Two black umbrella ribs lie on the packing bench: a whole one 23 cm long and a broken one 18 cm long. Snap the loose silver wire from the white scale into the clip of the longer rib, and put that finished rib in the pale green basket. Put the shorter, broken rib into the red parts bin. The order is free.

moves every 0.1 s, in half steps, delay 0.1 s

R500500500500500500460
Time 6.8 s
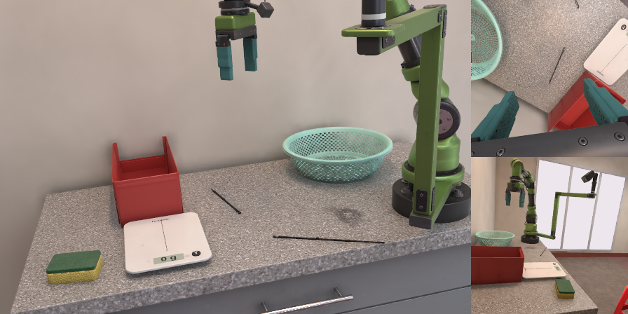C520 R500556536500600500447500415094e576510520

R498510500500490500460
R496524500502474498460
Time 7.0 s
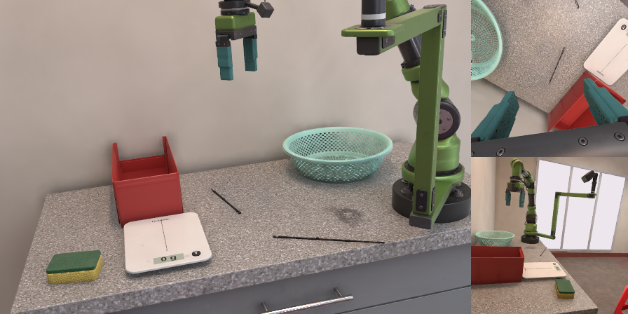C520 R500556536500600500448500415094e576510520

R496534500502466496500
R494536500502464498460
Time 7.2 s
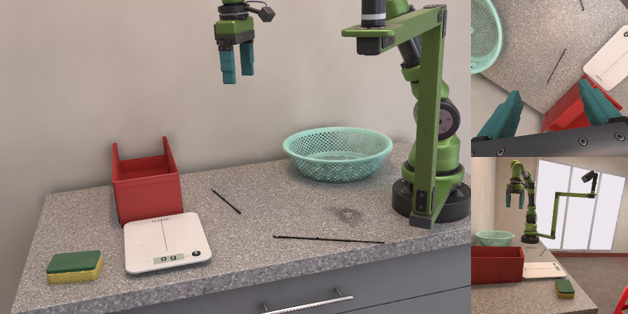C520 R500560536501600501458501409074e576510520

R494536498502462498460
R494536498502462498462
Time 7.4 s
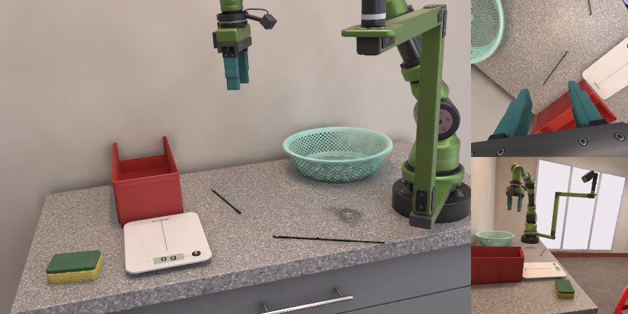C520 R499563536501600502471502404054e575510520

R494536498502462498500
R494536500502462498500
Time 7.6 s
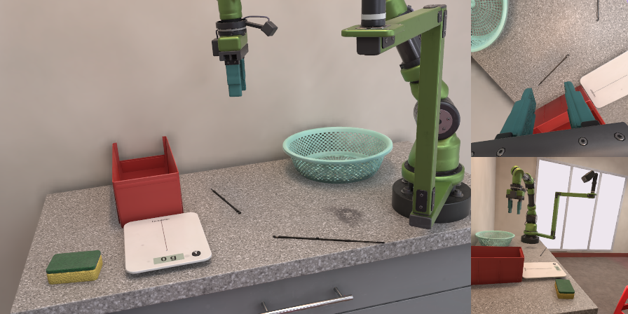C520 R499567535502600503485503401036e574510521

R494536500502462496500
R494536500502462496500
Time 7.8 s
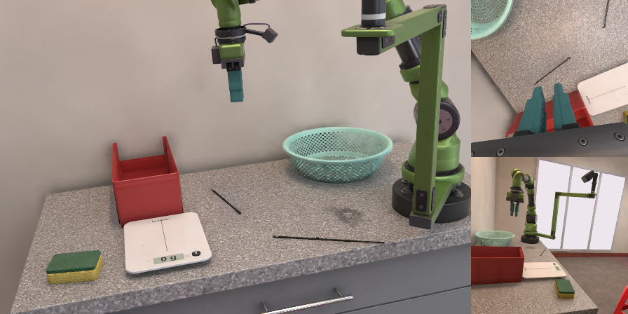C520 R498571535502600504499504400016e574511521

R494534500502464498500
R494534500502464498500
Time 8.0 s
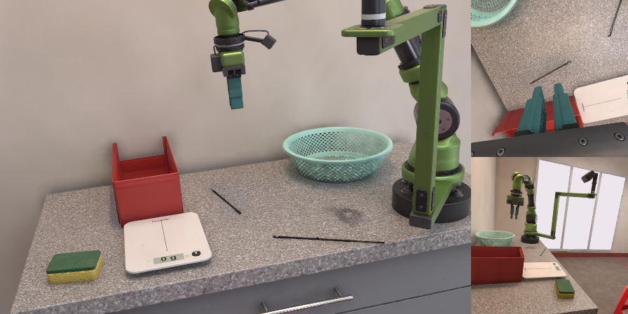C520 R497575535503600505514505401016e572511521

R494536498502462498500
R494536498502462498500
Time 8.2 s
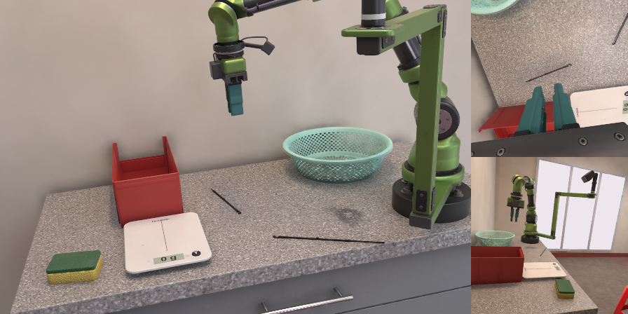C520 R497579535503600506527505404016e572512522

R494536500502462498500
R494536500502462498500
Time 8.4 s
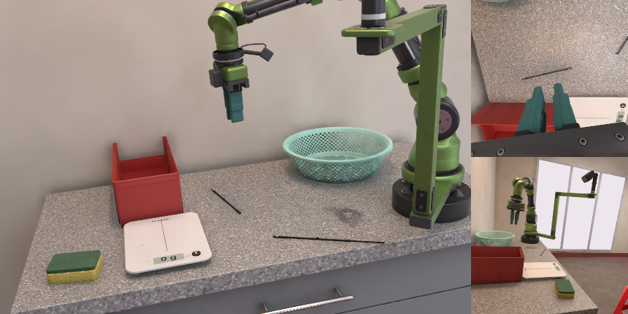C520 R496583535503600508541506409016e571512522

R494536500504464498500
R494536500504464498500
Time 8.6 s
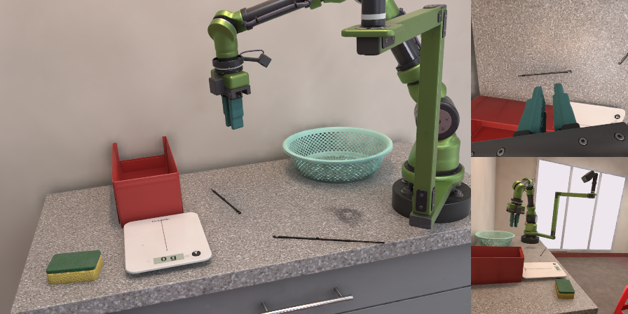C520 R495587535502600509553506416016e570513522

R494534498502462496500
R494534500502462496500
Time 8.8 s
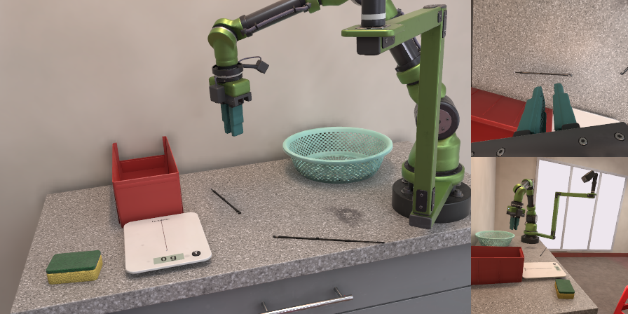C520 R495591534502599511565507424016e569513523

R494536500502464498500
R494536498502464498500
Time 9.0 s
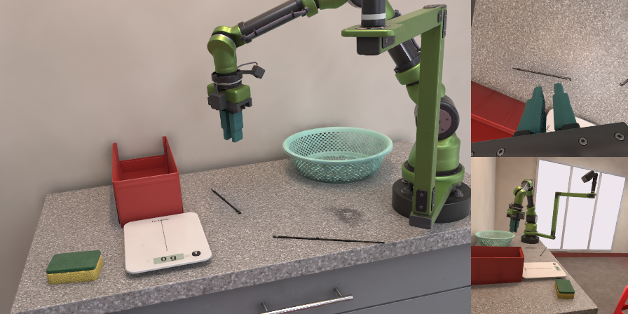C520 R494595534502599512575506434016e567514523

R494536498502462498500
R494536500502462498500
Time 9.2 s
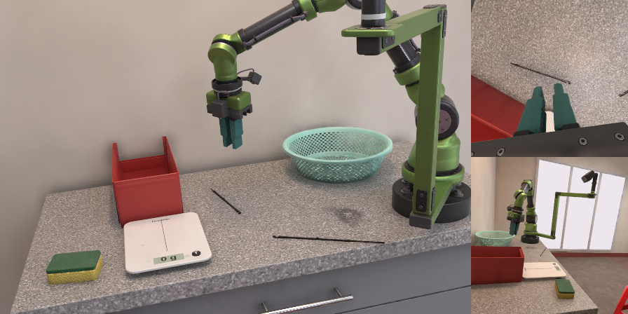C520 R493599534501599513583506445016e566515524

R494536500502462498500
R494534500502462498500
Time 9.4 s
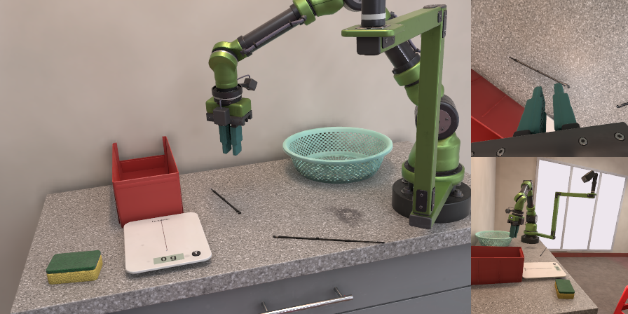C520 R493603534500599514590506458016e565516524

R494536500502464498500
R494536498502464496500
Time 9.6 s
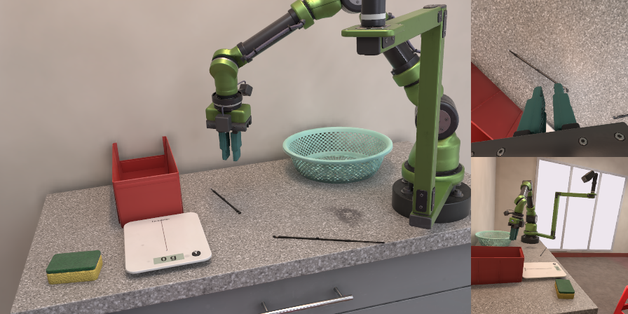C520 R492606534499599514596505471016e564517525

R494536498502462496500
R494536498502462498500
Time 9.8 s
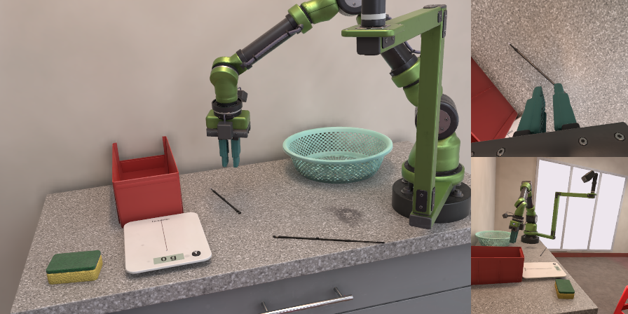C520 R491610534498599515599504485016e562518526

R494536500502462498500
R494536500502464498500
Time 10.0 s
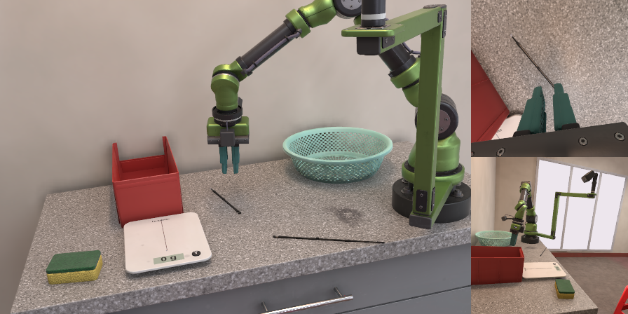C520 R491614533497599515600504499016e561519527

R494536500502464498500
R494534498502462498500
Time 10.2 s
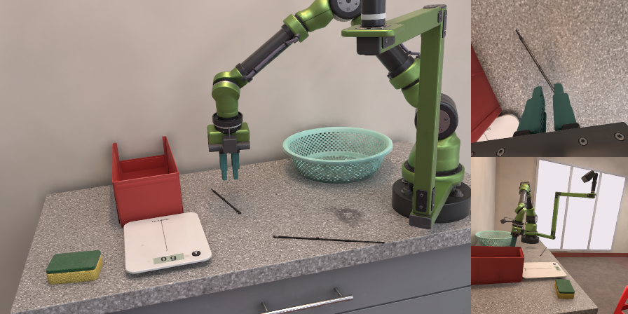C520 R490618534495599516599503513016e559520528

R494536498502462498500
R494536500502462498500
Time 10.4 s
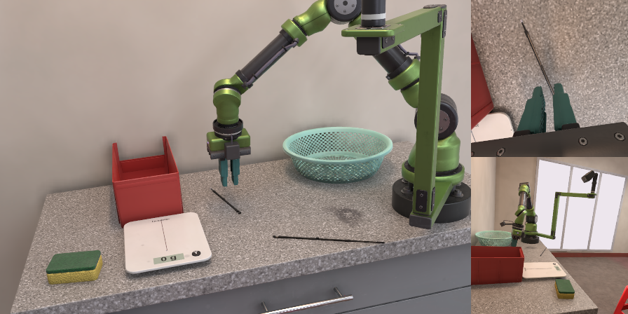C520 R490622533494599516596502527016e558522529

R496536500502472498500
R496536498500484498500
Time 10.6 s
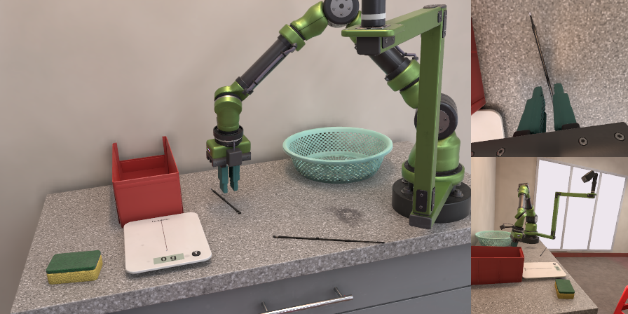C520 R489626533493599516592500540016e556523530

R498530498500494500500
hold
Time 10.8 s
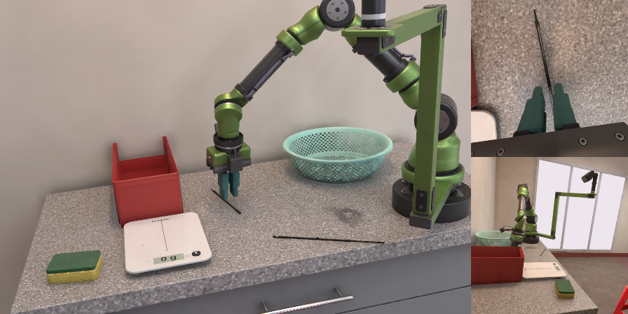C520 R489630533493599515590500544016e554525531

hold
hold
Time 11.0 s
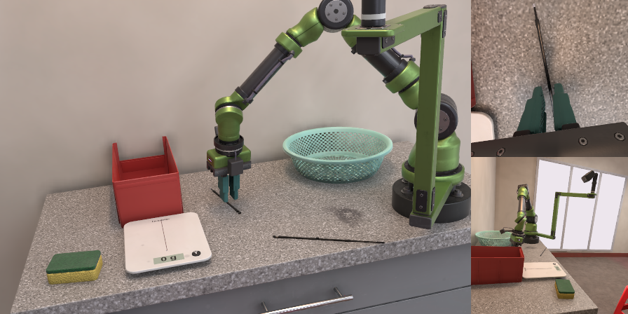C520 R489631533492598515590500544016e553526531

R500502500
R500510500
R500518500
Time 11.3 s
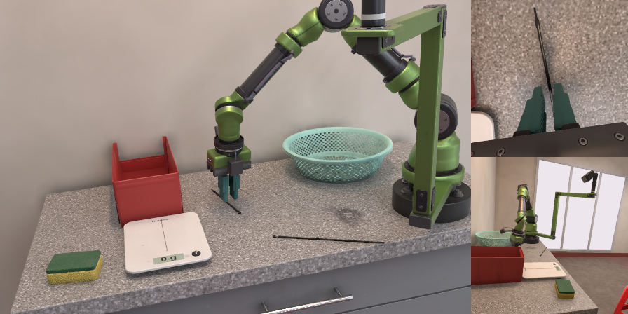C520 R489631533492598515590500544016e553526531

R500518500
R502514500
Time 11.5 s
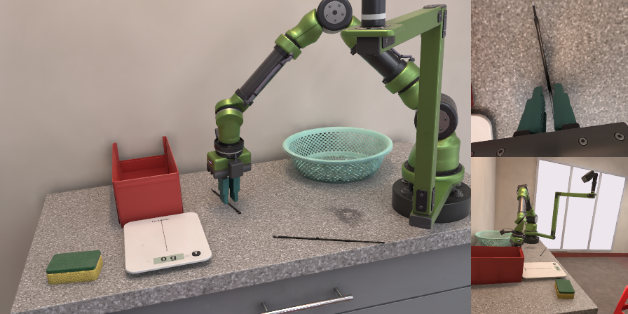C520 R489633533492599515590500544016e553527531

R502508500
hold
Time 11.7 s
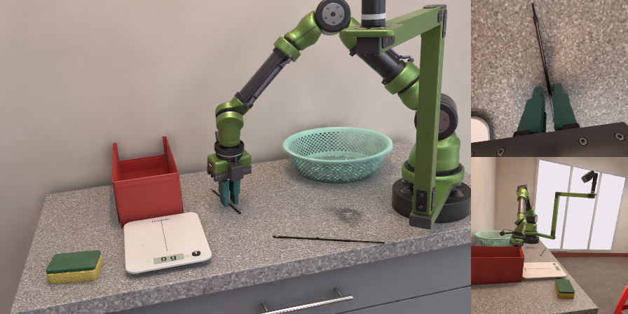C520 R489634533492599515590500544016e552527531

hold
R498500500500500500497
hold
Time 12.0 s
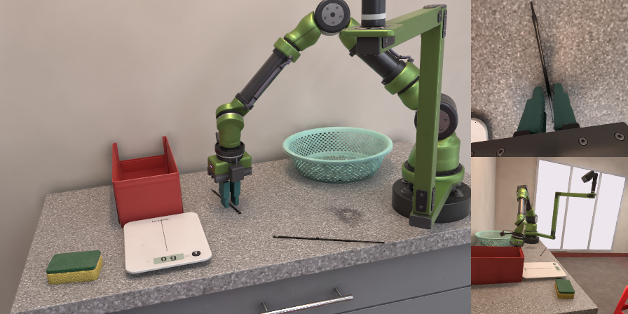C520 R489635533492599515590500544016e552527531

R500500500
hold
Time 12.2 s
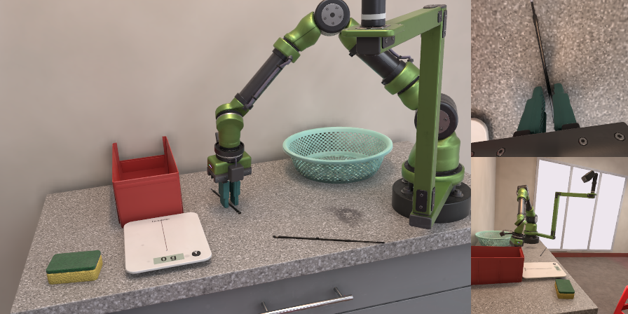C520 R489635533492599515590500544016e552528531

R500500500500500500497
hold
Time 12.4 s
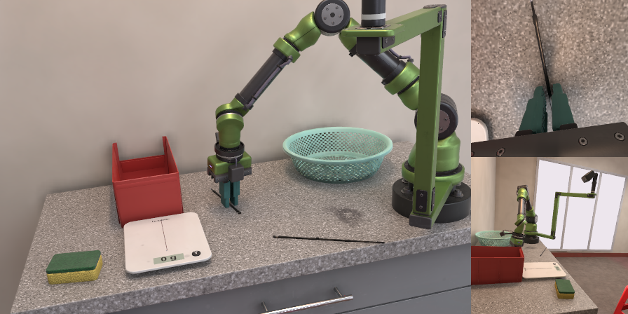C520 R489635533492599515590500544013e552527531

R500500500500500500497
hold
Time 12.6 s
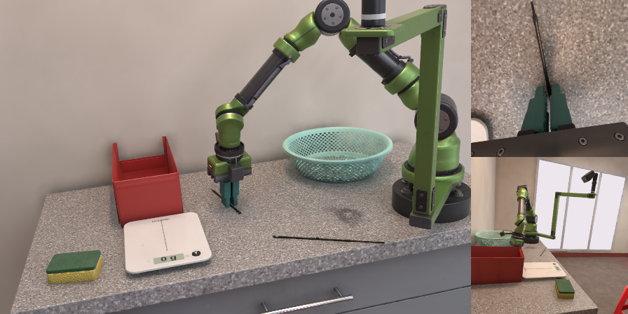C520 R489635533492599515590500544010e552528531

R500500500500500500497
hold
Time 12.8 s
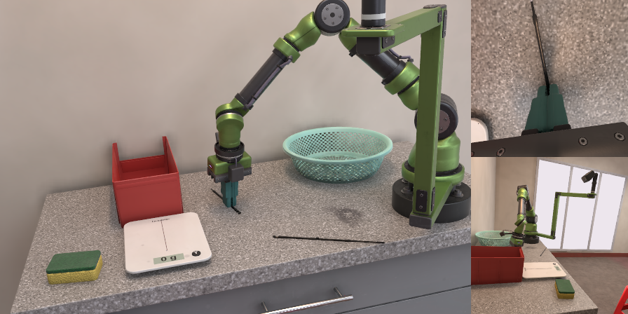C520 R489635533492599515590500544004e552527531

hold
R498468500500502502500
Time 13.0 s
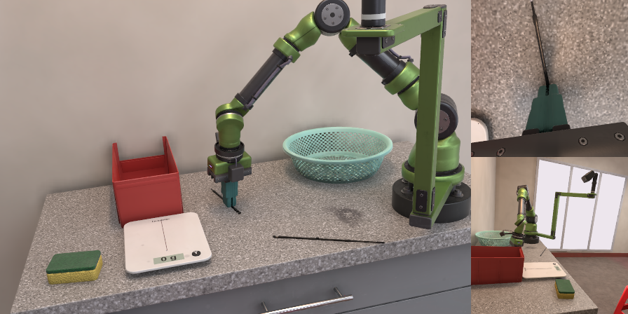C520 R489635533492599515590500544003e552528531

R492432499498504506500
R480410500495506512508
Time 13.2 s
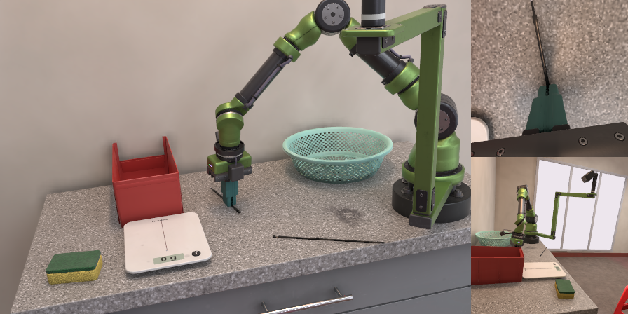C520 R489633533492598515590501543003e553526531

R466402503493508513500
R447402506491510515500
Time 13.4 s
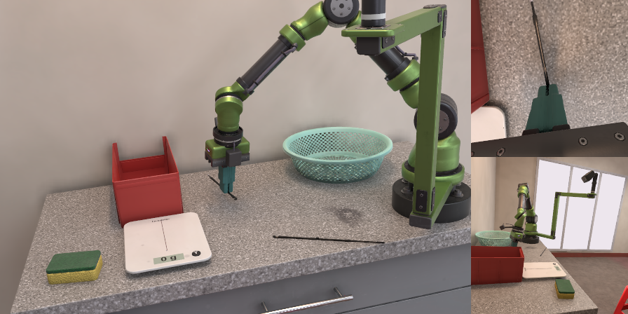C520 R487623533488598514591505541003e557522531

R431412508491510515500
R417428509493510515500
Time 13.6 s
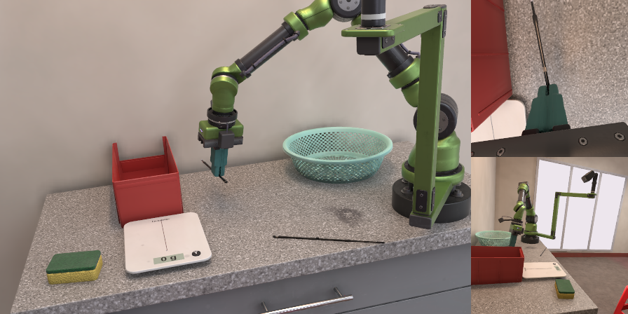C520 R481612534483598511592512538003e560520531

R407442511493510515500
R397456512493510515500
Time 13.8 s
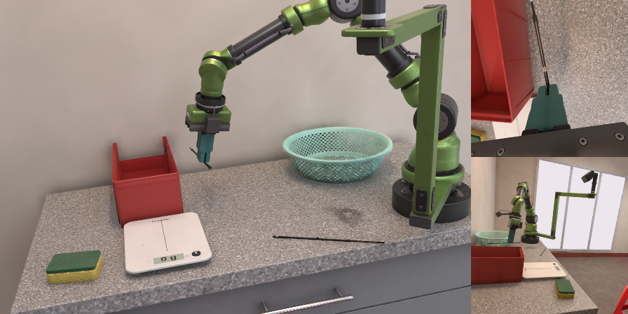C520 R473604534478597509592518534003e558522532

R391468511493510517500
R391482513493510517500
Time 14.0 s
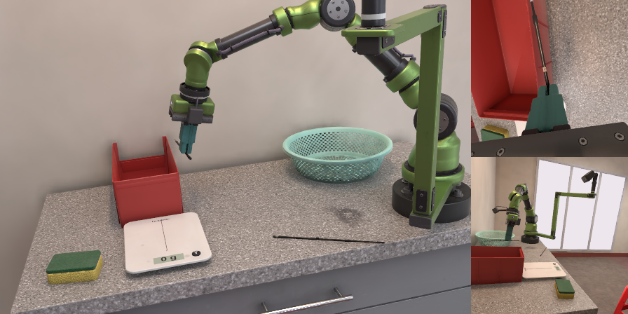C520 R462599536473596507593523530003e553527532

R397492514493508515500
R415504511495506512500
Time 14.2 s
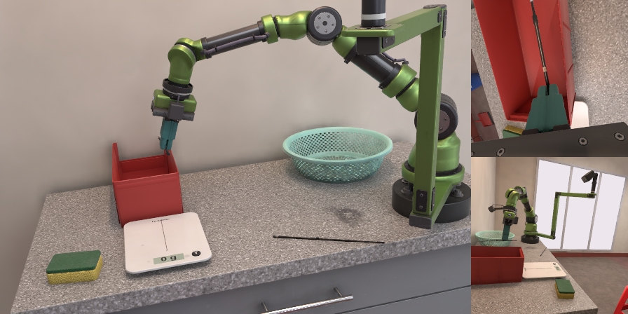C520 R450596537468595505592530525003e546534532

R437510507497504510500
R466508503
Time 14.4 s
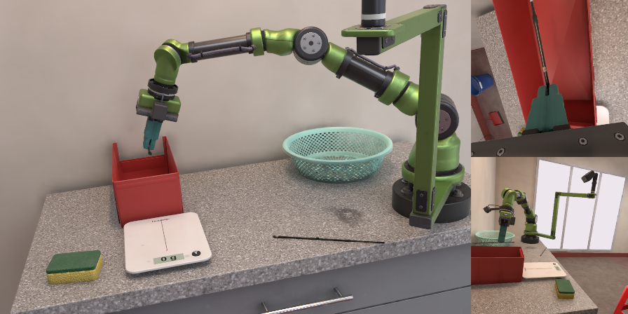C520 R441597538464593504591534522003e539545531

R488504503
hold
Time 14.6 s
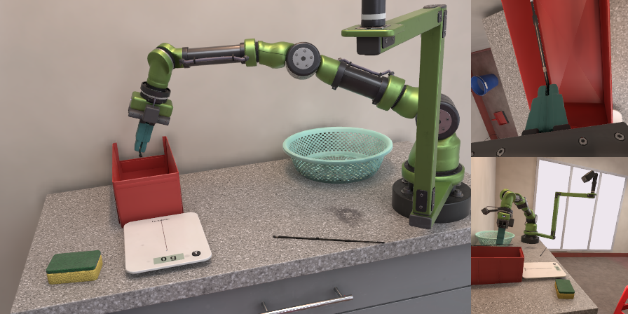C520 R436598538462593503591536521003e535550529

R500500500
R500504498
